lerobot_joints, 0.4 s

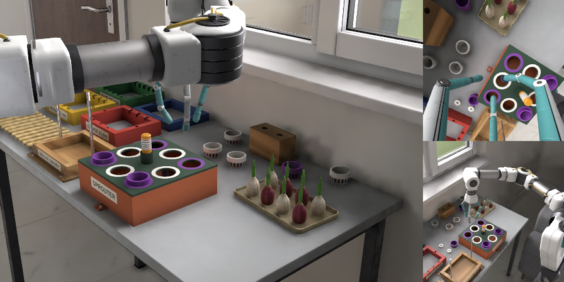R joints 99 22 -84 77 -90 97 55, 599 -10 150, -1 0 -100, -100 -2 1, 58, tips 0 -36 199, 30 18 199, -31 17 200. Torso joints 254. Base. Camera -128 -1004 605, 59 72 -38, 78 -63 0
{"j1.pos": 98.6, "j2.pos": 22.1, "j3.pos": -84.3, "j4.pos": 77.5, "j5.pos": -89.7, "j6.pos": 96.8, "j7.pos": 54.5, "grip.pos": 33, "thumb_x.pos": 0.0, "thumb_y.pos": -35.6, "thumb_z.pos": 199.3, "index_x.pos": 30.5, "index_y.pos": 17.7, "index_z.pos": 199.3, "middle_x.pos": -30.5, "middle_y.pos": 17.4, "middle_z.pos": 199.7, "t1.pos": 253.6, "forward.pos": 0.0, "left.pos": 0.0, "turn_left.pos": 0.0}

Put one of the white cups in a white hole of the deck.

{"j1.pos": 95.8, "j2.pos": 7.5, "j3.pos": -86.3, "j4.pos": 47.6, "j5.pos": -93.6, "j6.pos": 91.6, "j7.pos": 39.0, "grip.pos": 33, "thumb_x.pos": 0.0, "thumb_y.pos": -35.0, "thumb_z.pos": 199.3, "index_x.pos": 30.7, "index_y.pos": 17.7, "index_z.pos": 199.3, "middle_x.pos": -31.0, "middle_y.pos": 17.5, "middle_z.pos": 199.7, "t1.pos": 253.7, "forward.pos": 0.1, "left.pos": 0.1, "turn_left.pos": 0.0}
